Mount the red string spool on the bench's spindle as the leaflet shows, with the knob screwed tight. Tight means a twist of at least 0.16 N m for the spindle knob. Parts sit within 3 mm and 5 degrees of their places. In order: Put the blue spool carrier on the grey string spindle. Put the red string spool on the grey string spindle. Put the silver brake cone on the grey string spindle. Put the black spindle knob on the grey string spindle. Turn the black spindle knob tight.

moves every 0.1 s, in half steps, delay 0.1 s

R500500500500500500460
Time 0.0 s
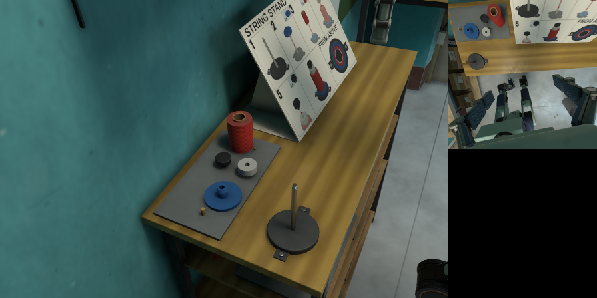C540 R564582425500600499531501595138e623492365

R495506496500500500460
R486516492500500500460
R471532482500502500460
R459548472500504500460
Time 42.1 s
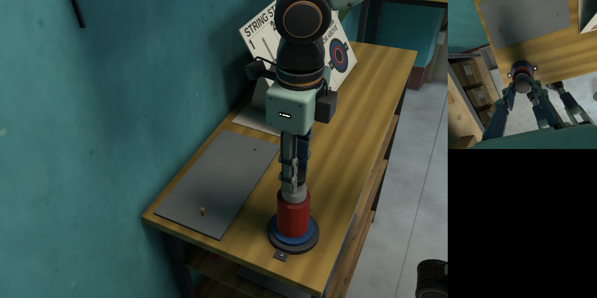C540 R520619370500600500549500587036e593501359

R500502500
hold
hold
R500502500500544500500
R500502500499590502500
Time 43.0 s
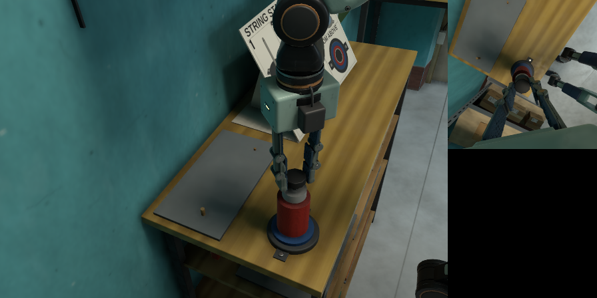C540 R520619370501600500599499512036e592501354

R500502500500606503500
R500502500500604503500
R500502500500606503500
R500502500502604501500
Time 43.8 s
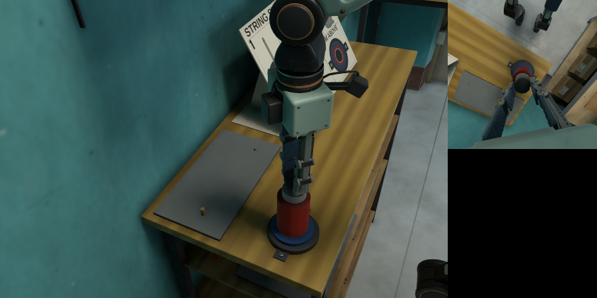C540 R520620370500600499508499400036e590503345

R500502500502560501500
R500502500502522501500
hold
hold
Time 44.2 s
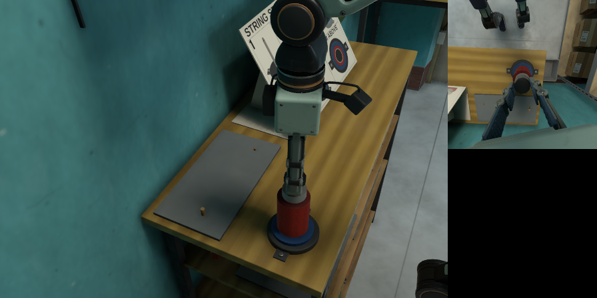C540 R520620370500600500480500402036e590503342

R500502500500492500510
R500502500501480498500
R500502500501452498500
R498500499500422500500
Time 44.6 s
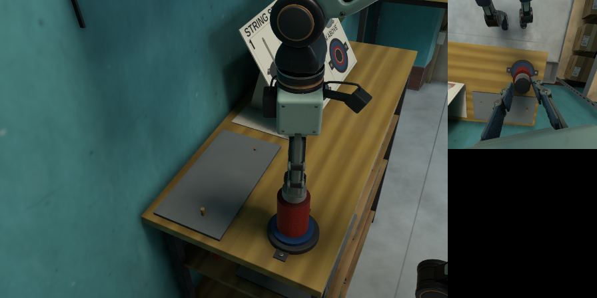C540 R520620370500600500499500400046e590503344

R499498502500406500500
R500500500500398500500
R500500500500394500500
R500500500500392500500
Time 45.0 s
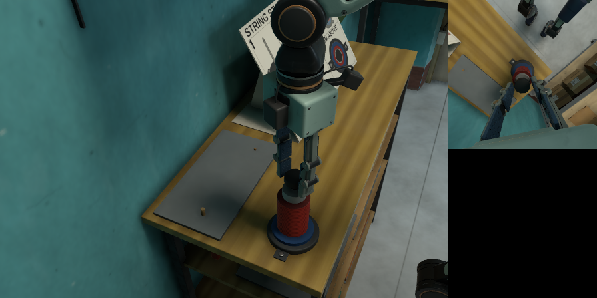C540 R520620370500600500568500427046e591502349

R500500500501394498500
R500500500501396498500
R500498500500394500500
R500498500500392500500
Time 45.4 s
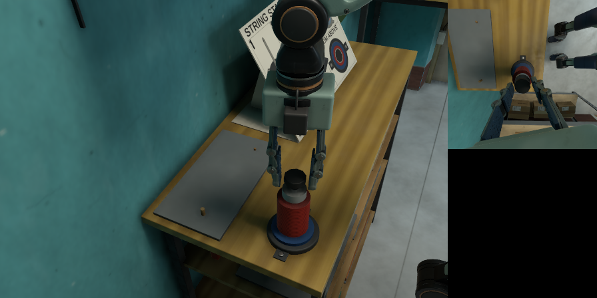C540 R520620370500600500600500499046e592501354

R500500500500392500500
R500500500501394498500
R500500500501394498500
R500500500498396499500
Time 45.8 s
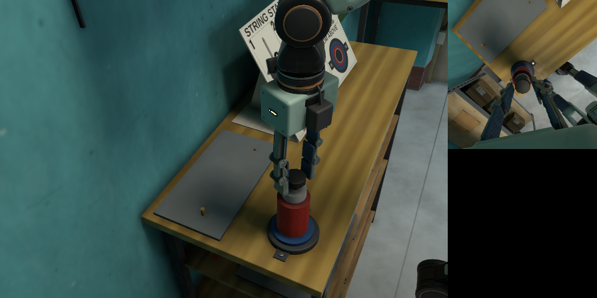C540 R520620370500600500569500573046e593501358

R499500502498396499500
R499500502501392498500
R500500500501392498500
R500500500500394500500
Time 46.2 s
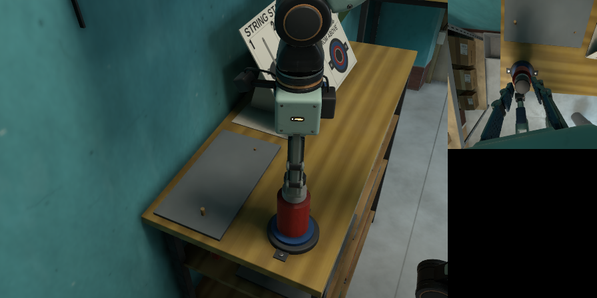C540 R520620370500600500494500600046e593501362

R500500500500394500500
R500500500500394500500
R500500500501394498500
R500500500501394498500
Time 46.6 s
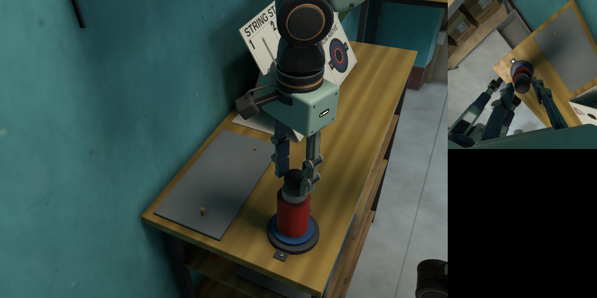C540 R520620371500600500424500565046e594501367

R500500500500394500500
R500500500500396500500
R500500500500396500500
R500500500501394498500
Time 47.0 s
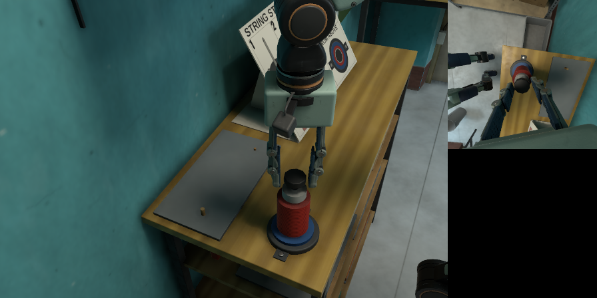C540 R520619370500600500401500489046e594502372

R500500500501394498500
R500500500500402500500
R500500500500440500500
R500500500500480500500
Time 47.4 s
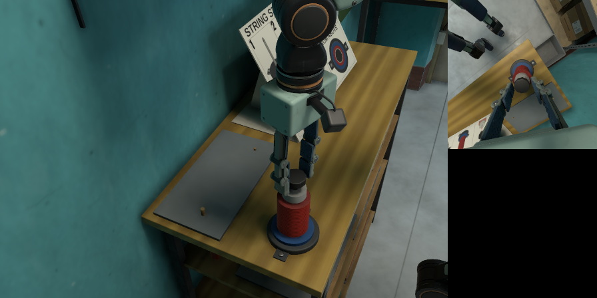C540 R520619371500600500429500430046e595503376

hold
hold
R500500500500508500485
R500500500500520500500
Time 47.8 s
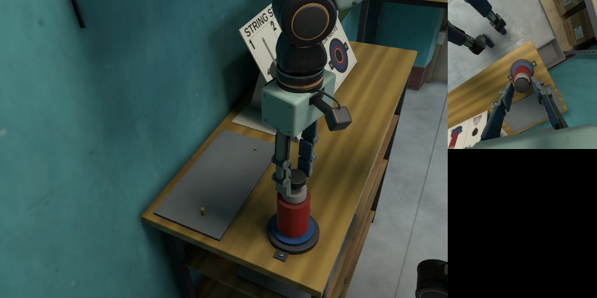C540 R520619370500600500428500430044e595503376

R500500500500548500500
R498500499499576502500
R500500497499594502500
R498500499499602502494
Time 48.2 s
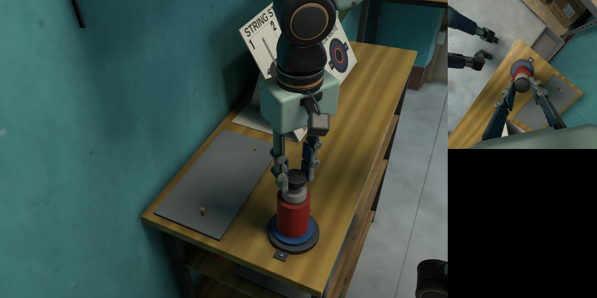C540 R520619371500600500403500476036e594502372

R498500499499604502500
R498500499499606502500
R498500499499606502500
R498500499500606503500
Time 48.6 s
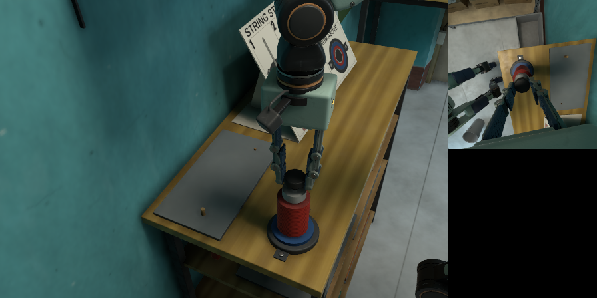C540 R521620371500600500416501554036e594501368

R497500497502604501500
R497500497499606502500
R497500497500606503500
R496500499500604503500
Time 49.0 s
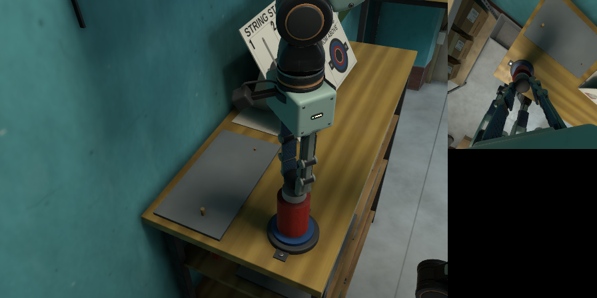C540 R521620370500600500481500598036e593501363

R497500500499606502500
R497500500500606503500
R497500500502606501500
R497500500499606502500
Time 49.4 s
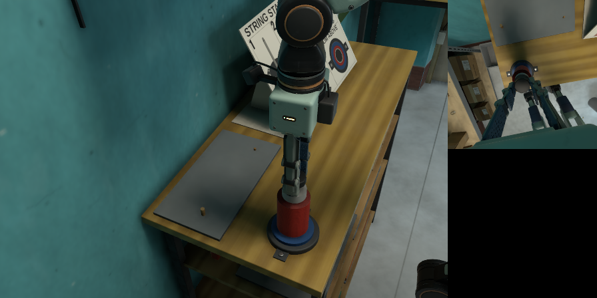C540 R521620370500600500558500581036e593501359

R497500500499606502500
R497500500500604503500
R499500502500606503500
R499500502499606502500
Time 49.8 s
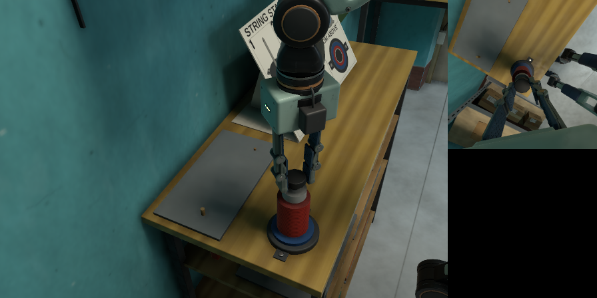C540 R520620370501600500599499514036e592501354

R499500502499608502500
R499500502500606503500
R499500502502604501500
R500500503502606501500
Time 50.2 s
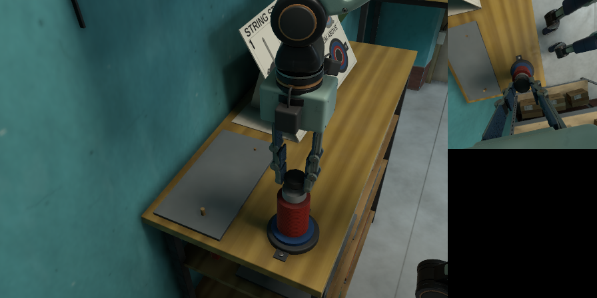C540 R520620370500600499578499437036e591502350

R502500501502606501500
R502500501502606501500
R502500501502606501500
R502500501502598501500
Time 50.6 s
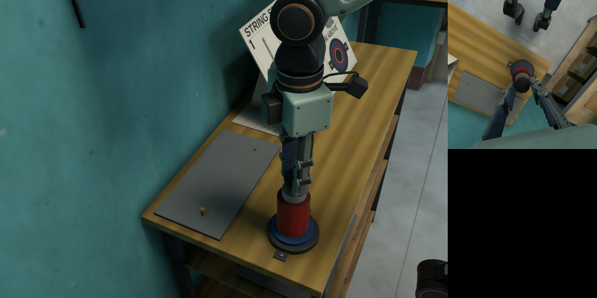C540 R520620370500600499507499400036e590503345

R502500501501560498500
R501500498501520498500
hold
hold
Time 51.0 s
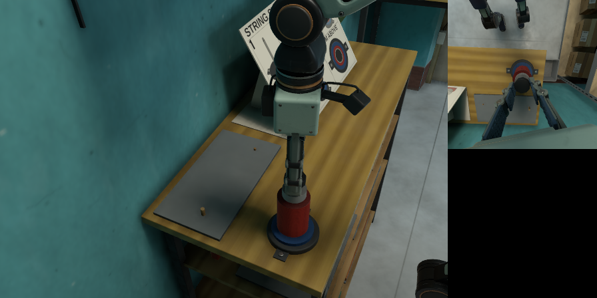C540 R520620371500600500480500402036e590503343

R503500500501494498510
R503500500501482498500
R500500500500452500500
R497500500500422500500
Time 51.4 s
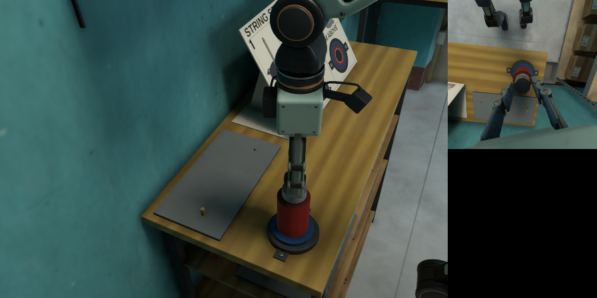C540 R520620370500600500498500400046e590503344

R499500502500404500500
R500500500500398500500
R500500500500394500500
R500500500501394498500
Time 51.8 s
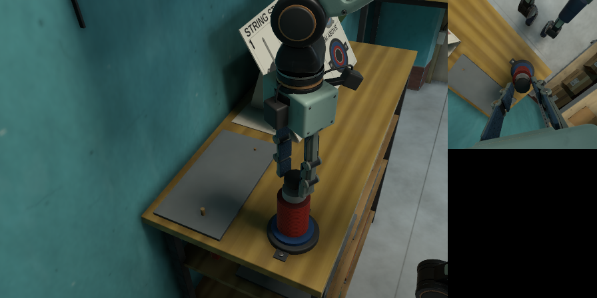C540 R520620370500600500569500427046e591502349

R500500500501394498500
R500500500500396500500
R500500500500396500500
R500500500500394500500
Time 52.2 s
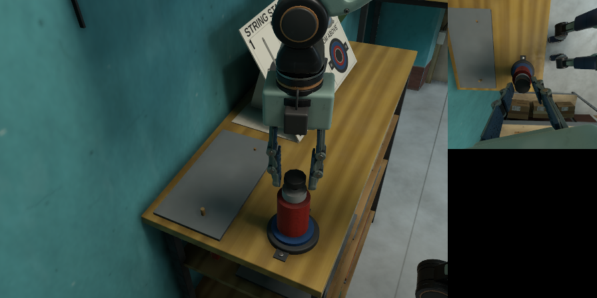C540 R520620370500600500600500501046e592501354

R500500500500396500500
R500500500500396500500
R500500500501394498500
R500500500501392498500
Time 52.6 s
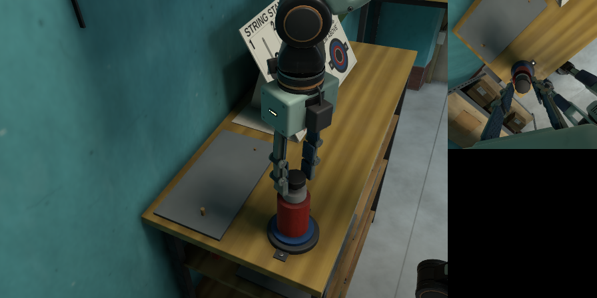C540 R520620370500600500568500573046e593501358

R500500500500396497500
R500500500500396500500
R500500500500396500500
R500500500501394498500
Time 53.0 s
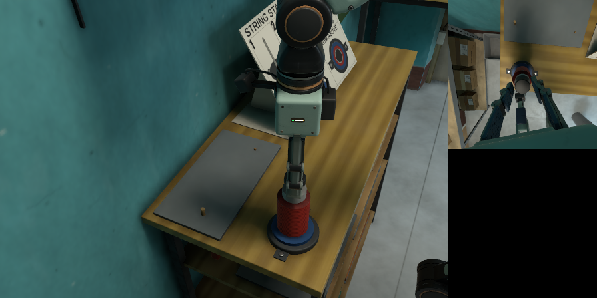C540 R520620370500600500494500600046e593501363

R500500500501396498500
R500500500500392500500
R500500500500394500500
R500500500501396498500
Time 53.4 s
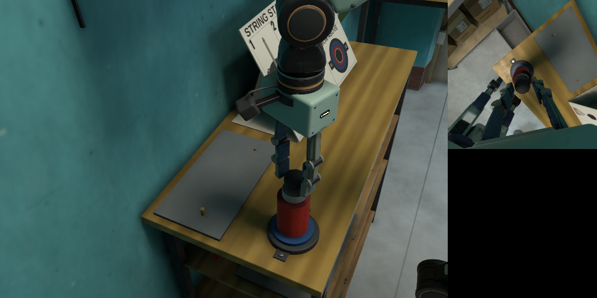C540 R520620370500600500424500565046e594501367

R500500500501392498500
R500500500500392500500
R500500500500394500500
R500500500501396498500
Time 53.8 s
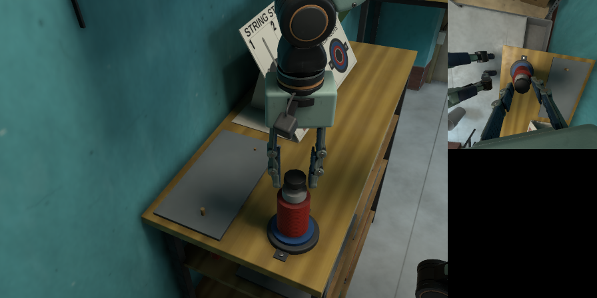C540 R520620370500600500401500489046e594502372

R500502500501394498500
R500502500500402500500
R500500500500440500500
hold
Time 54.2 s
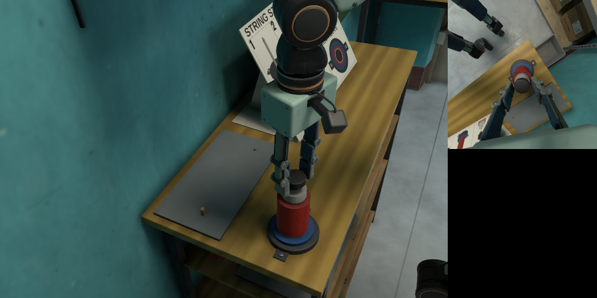C540 R520620371500600500429500430046e595503376

R500500500500498500500
R500500500
R500500500500502500485
R500500500500508500500
R500500500500518500500
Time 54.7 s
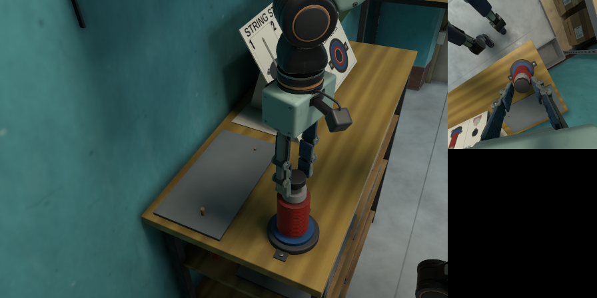C540 R520620370500600500429500430041e595503376

R498500499500546500500
R498500499499576502500
R498500499499596502494
R498500499499604502500
